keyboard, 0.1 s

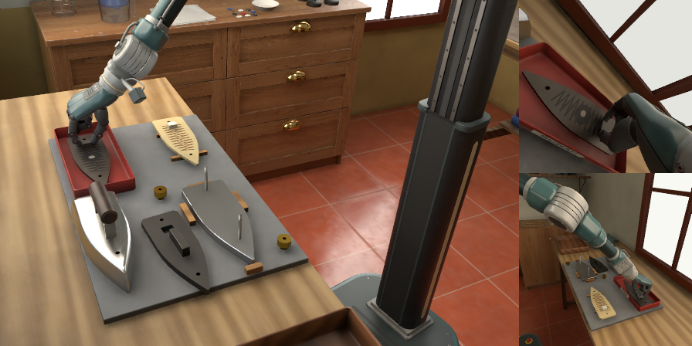R -348 633 1050, -11 98 13, -91 -5 -40, 5, tips 12 36 123, 15 67 125, 7 46 62, -10 43 56, -22 42 50. Base. Camera 669, 3 55 83, 100 -5 0

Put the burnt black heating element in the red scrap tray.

> z4 thumb 0 -4 0 index 0 3 0 middle 0 -1 1
